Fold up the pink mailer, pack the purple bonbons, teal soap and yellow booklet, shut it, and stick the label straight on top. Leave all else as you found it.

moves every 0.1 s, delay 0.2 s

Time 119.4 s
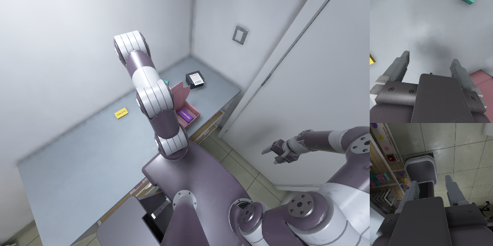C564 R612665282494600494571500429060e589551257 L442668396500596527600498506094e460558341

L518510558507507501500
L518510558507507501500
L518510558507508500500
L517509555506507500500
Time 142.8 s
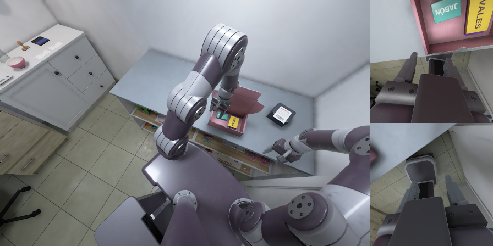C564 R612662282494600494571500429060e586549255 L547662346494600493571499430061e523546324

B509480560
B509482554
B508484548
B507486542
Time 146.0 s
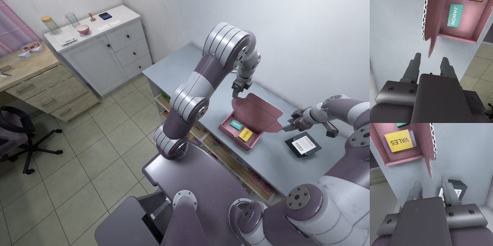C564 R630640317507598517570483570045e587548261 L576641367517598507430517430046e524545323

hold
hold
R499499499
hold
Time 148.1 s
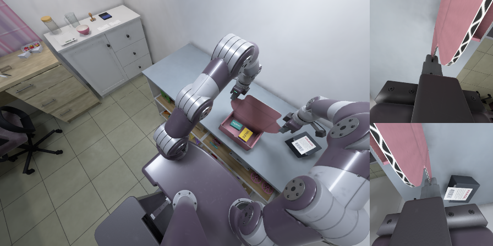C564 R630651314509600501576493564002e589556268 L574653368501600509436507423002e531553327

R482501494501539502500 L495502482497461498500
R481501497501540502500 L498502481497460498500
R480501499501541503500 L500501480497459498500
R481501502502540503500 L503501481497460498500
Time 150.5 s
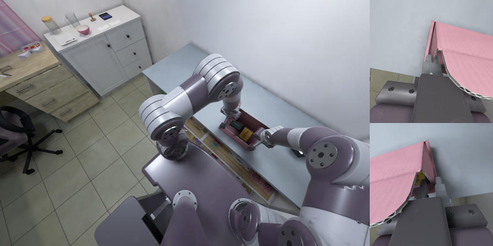C563 R603664308526592528568503426021e570554256 L568663342529591528574497433002e517553306

R491476480493499502500 L496505498
R503464479492499502491 L496506498499500502500
R515458478492499502500 L495508497500500500500
R520454482492499502500 L495511496501500498500
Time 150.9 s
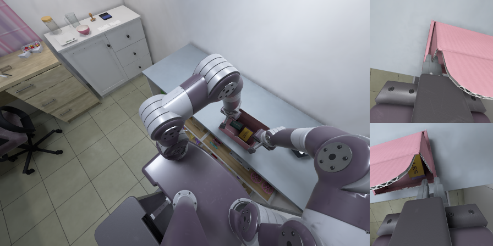C563 R599658302524594523569501427015e569547254 L568663342529591528574497433002e517553307

R512450497493499505500 L494513495502500498500e489517492
R498452515495499508500 L494512496501500499500
R482464530496499509500 L495509497500500500500
R471481538496499508500
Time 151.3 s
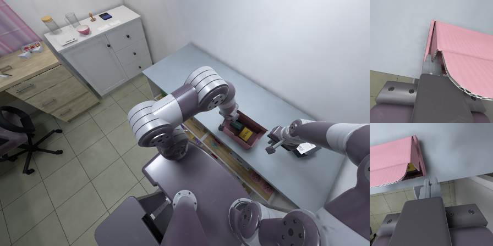C563 R605640296520597514570496429005e569535247 L567665342533589532574497432002e511559303

R464498542496499506500
R464506538497499504500
R477505521
R491502506
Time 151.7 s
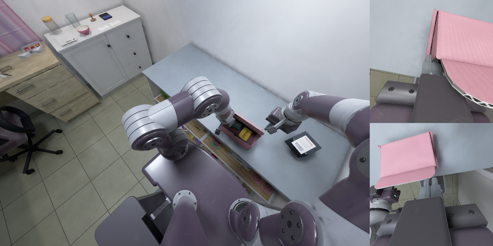C563 R595631310509599508571499429005e567535253 L564670340532589533574498432003e509563301

hold
hold
hold
R503505505500499497500
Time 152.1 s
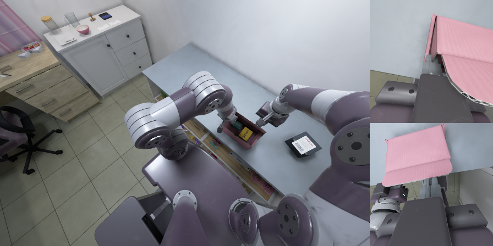C564 R589632315507599507571500430005e566537256 L566668340533589532574497433002e511561301

R505510508499498493500
R503510506499498493500
R501506502500499495500 L500499500500500499518
hold
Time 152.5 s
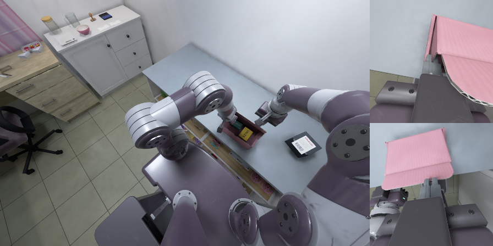C563 R590634317512599507572496431005e566538259 L566668340533589532574497432002e511561302

L500499499
hold
hold
hold
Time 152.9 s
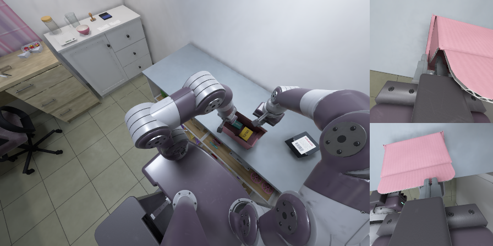C563 R591636318516599507572493431005e565539260 L566668340533589532574497432020e511561302

R499500498 L498499498
R499501498501500499500 L491497490499499502500
R498502497e499501499 L483494484497498505493e503481498
R498502496501500498500e498499499 L475487495497499510500e504485501
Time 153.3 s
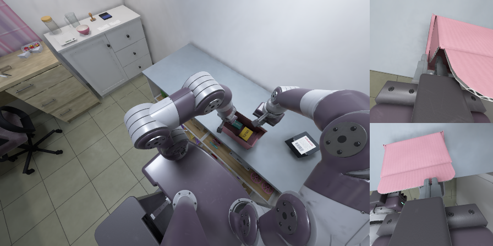C564 R591636318516599507572493431005e565539260 L565668340533589532574497433020e510561301

R498503496501500498500 L471480514498500515492
R497503497501500498500 L468479531499503517500
R497503497 L471484542500507518500
R498503497501500499500 L489496545498515516500
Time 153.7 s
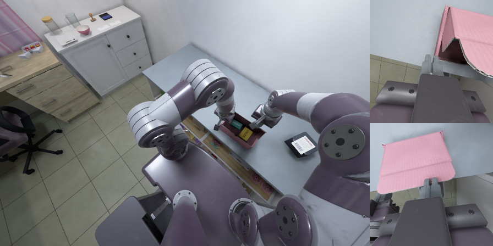C563 R590638317518598508572493431005e565539259 L556662342519594530574507433005e510553302

R498503497501500499500 L507507543496524512500
R498503497501500499500 L518515540494529510500
R498504497501500498500 L522517540494532508500
R497504497 L526519536494534506500
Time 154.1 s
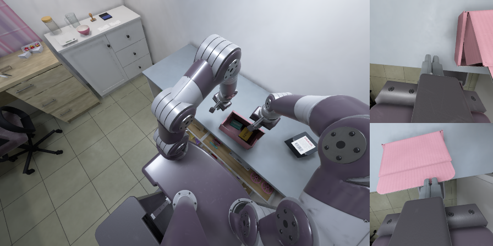C563 R589639315520597510572492431005e563539258 L553662360506597523552517416005e519548317

R497505497501500498500 L532520529494536503500
R497505497 L538521519495537499500
R497505496501501498500 L543521508496538494500
R497504496501501498500 L547520498497538490500
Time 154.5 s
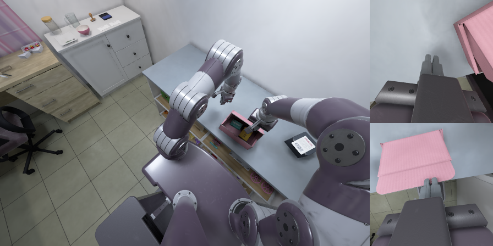C564 R588641314523597511572491431005e562539257 L565671373506599510505510401005e528559332

R497505496502500498500 L549520492497537488500
R498505496 L551519486497534488500
R498505497501500499500 L553519478497531489500
R498506497501500498500 L552516470497523491500
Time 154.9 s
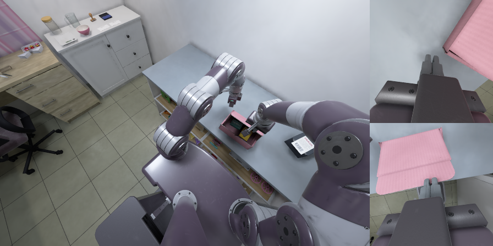C564 R586642313525596513571491431005e561539257 L584680372520598497455507411005e535573338

R498506496 L548512463498513495500
R498506496501500498500 L544508458498505498500
R498506496 L542506454
R497508496501501499500 L530505458498500501500
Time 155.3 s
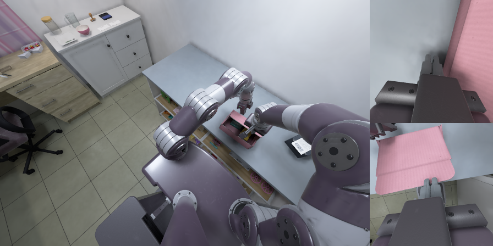C564 R585645312527595514571490430005e560539256 L604686359526596487433508427005e544586335

R496513495 L509503465497500502500
R496518495 L495501476497500502500
R497518497499500500500 L494499488498500501503
R500519501499500500500 L494500492
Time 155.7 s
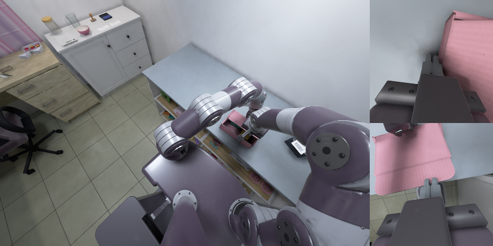C563 R583649310528595515571490430005e559541258 L613688344525596484433506426002e551589327

R502520503498500500500
R504517504497500501500
R504514505496501501500
R505512505495501502500
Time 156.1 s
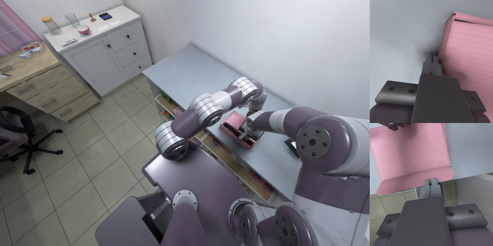C564 R583657309527596512571488430005e560544262 L612688342524596483432504426003e551588326

R505511506495500504500
R506509507495500505500
R507507508496500505500
R507507509497500506500
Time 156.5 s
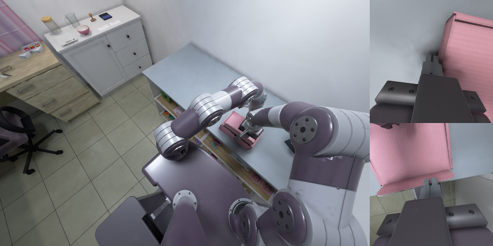C564 R585662311522597504571486431005e563549268 L612688342524596483432504427003e551588326

R507507509497500508500
R507509508496500508500
R505512506496500507500
R502516503497500505500
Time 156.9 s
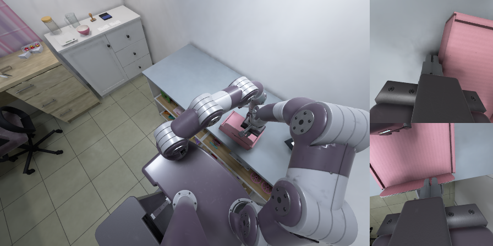C564 R588665314512599498572489432005e568553274 L612688342524596483432504427004e551588326

R499522499
R495527494
R490531489498500500500
R500500501500500500500
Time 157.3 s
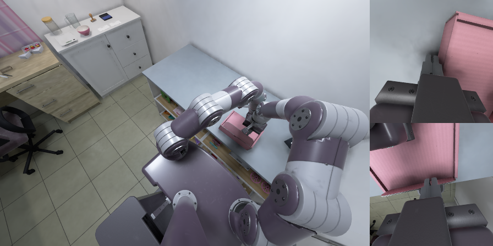C563 R590667317507600495573492432004e571556278 L612688342524596483432504427004e551588326

hold
hold
hold
hold
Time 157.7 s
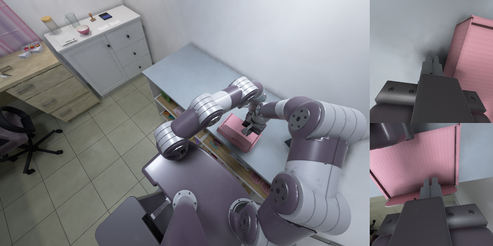C564 R589668317507600495573491432005e571557277 L612688342524596483432503426004e551588325

hold
hold
hold
R499499499
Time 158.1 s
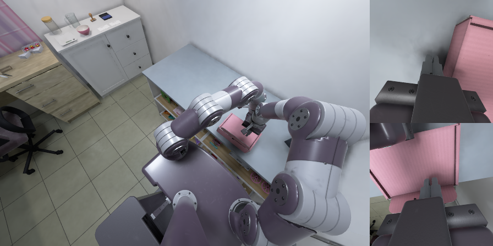C564 R589668317507600495573491432005e571557277 L612688342524596483432504426004e551588326

R499497499500499500503 L498497500
R496486496499493499500 L492483506
R493473492498485498508 L484467514500501500506
R490475490496475496500 L473463520501501502500
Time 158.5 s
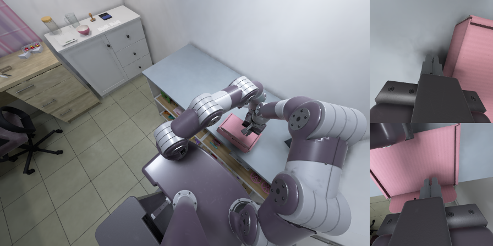C564 R589667317507600495574491433006e571557277 L611687342524596483432503426004e551587326

R489488489495468495506 L464470523503501505511
R489497489494463495500 L458481526504501507500
R490500490494462495505 L454489526505500509511
R490501491494463495500 L451495521506500510500
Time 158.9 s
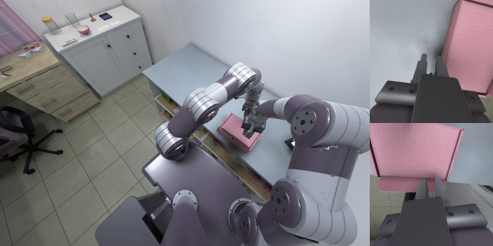C564 R586660313515599494593483467019e566551273 L600674351520597485431503427021e545575329

R489501490494463494506 L449498513506500510508
R489501490495462494500 L450504496506500508500
R489501491495463495506 L456510482505500506500
R490501491494463495500 L472508483503500504500
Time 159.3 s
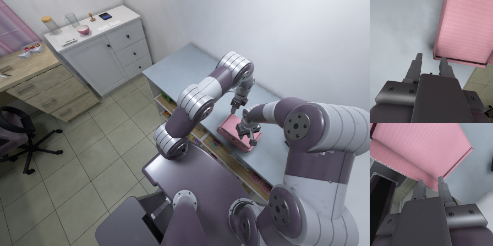C564 R581660309527596497594475522030e561549270 L579672359508599493431500427040e537568331

R490501491494464495500 L488503492
R493501494497476497500
R497500498499491499500
hold
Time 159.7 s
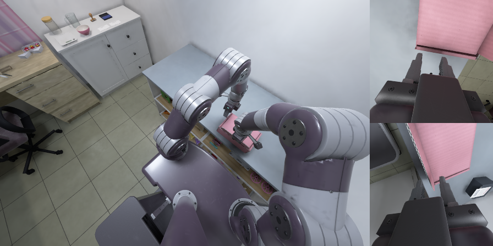C564 R577661306533594505568472568036e556547268 L570675354504600496431500427040e534563328

R500499499
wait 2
R500499498 L500499498
hold
R500499498
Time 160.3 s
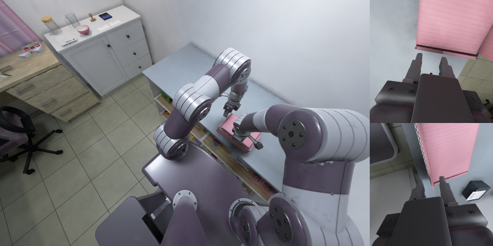C564 R577661306533594506566472570036e555547267 L570675354504600496431500427040e534563328

hold
hold
R500509499500500500494 L500502495
R501519500500500500486 L500505492
R502523501 L500505493
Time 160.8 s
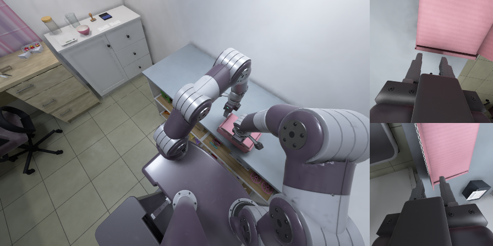C564 R577661305533594506566472570036e555547267 L570675354504600496431500427040e534563328

R503520503 L500504497
R502512502
hold
hold
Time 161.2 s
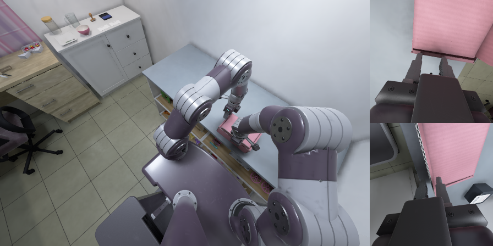C564 R578669306533594505566473570022e556553272 L570677352504600496431500427040e535564327

R499499498500500500478
hold
hold
hold
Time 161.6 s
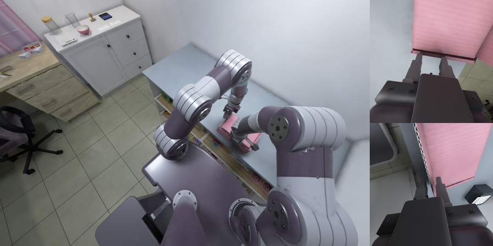C564 R578670307533594505566473570021e556554273 L570678352504600496431500427040e535564328

hold
hold
R500500499500500500500
L499502499
L499505499
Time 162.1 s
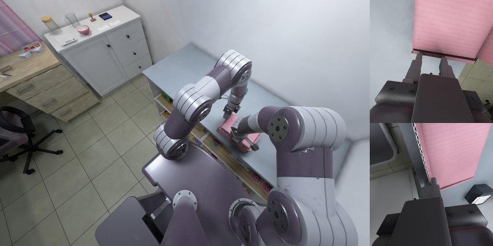C564 R578670307534594505566472570002e556554273 L570678352504600496431500427040e535564328

L500506499
R500499499 L500506499
R500498499501500499500
R499496499502500499500
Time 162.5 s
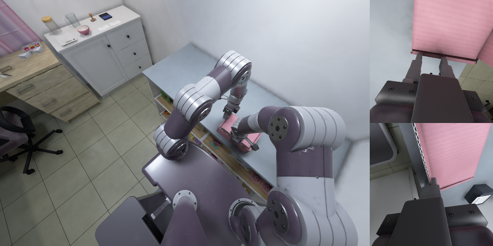C563 R578670307534594506566472570002e557554273 L570679352504600496431500427040e536565328

R499495498504500496500
R498495497507500494500
R498496496509500491500
R498497496511500489500
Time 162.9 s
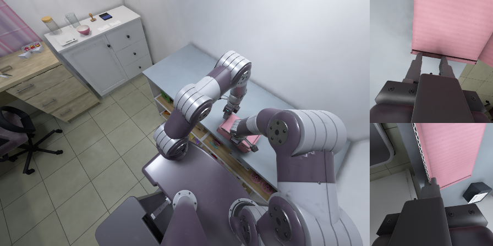C563 R578669307538592510564466569002e555554271 L570679352504600496431500427040e536565329

R498498496512500489500
R498499497511500489534
R499500498506500494500
R500499499502500498500
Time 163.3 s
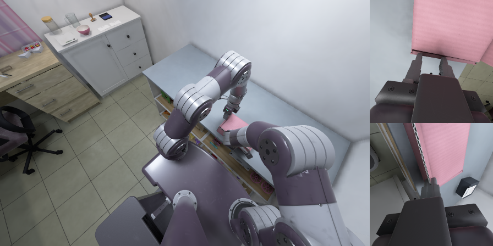C563 R577668305551582525557446561002e550557264 L571679352504600496431500427040e536565329

hold
hold
hold
R499499499
R495492495501500499500
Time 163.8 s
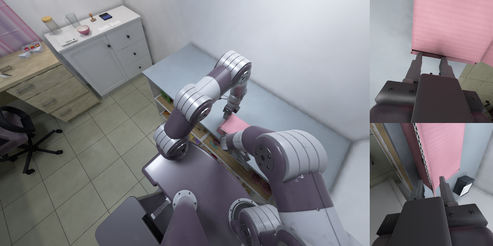C563 R576668305554579528555441559036e548559262 L570679352504600496431500427040e536565329

R491484490503500497500
R490480488
R491482489
R494489494
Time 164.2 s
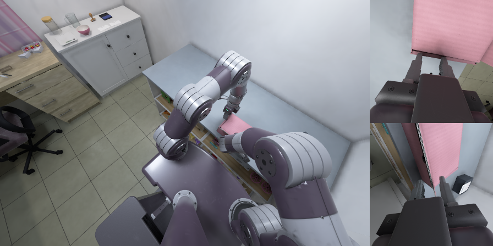C563 R574665303556577530554439558036e546556259 L570679352504600496431500427040e536565329

hold
hold
hold
hold
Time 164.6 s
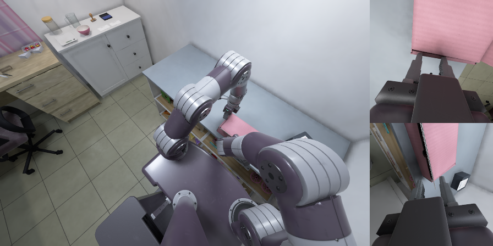C563 R571660300556577530554438557036e545552255 L570679352504600496431500427040e536565329

hold
R501500501
R501500502
hold
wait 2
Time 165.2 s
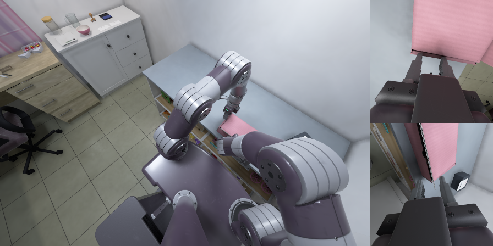C563 R572660300556577530554438557036e545553255 L570679352504600496431500427040e536565329

R505493502504516506482
R509488505508531511473
R510489506509538514500
R509494506509539514500
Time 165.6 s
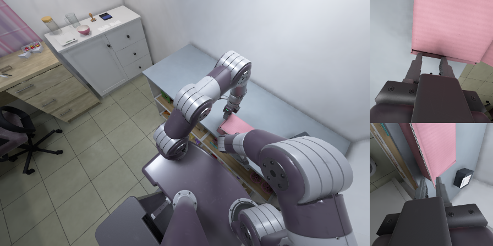C563 R573658301556579525565439546009e546552256 L570679352504600496431500427040e536565329

R509499506509539513500
R509503507509538513500
R508506507509538513500
R508508507509539513503
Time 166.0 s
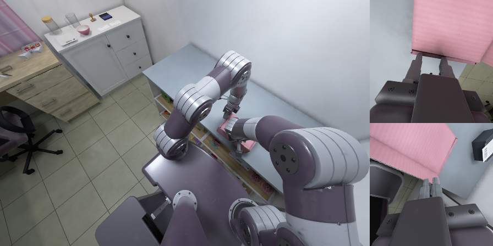C563 R577656304548588506588452494008e551549260 L570679352504600496431500427040e536565329

R507509508510538514503
R506508508509535513500
R504505505506523508496
hold
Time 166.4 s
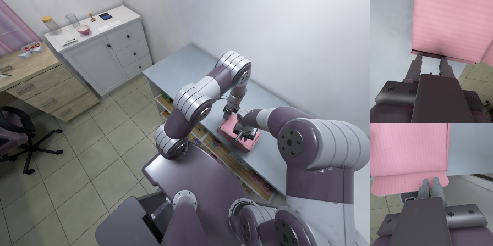C563 R580660307529595496577474442011e557551265 L570679352504600496431500427040e536565329

hold
hold
hold
hold
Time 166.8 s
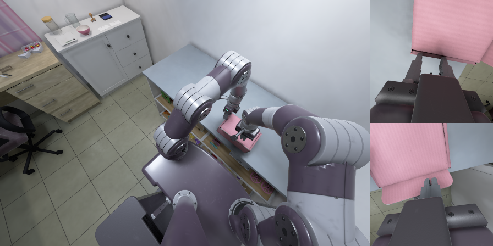C563 R581661308524597496569480431004e560552266 L570679352504600496431500427040e536565329

R499507498
R497514496
R496516495
R495513494
R494513493
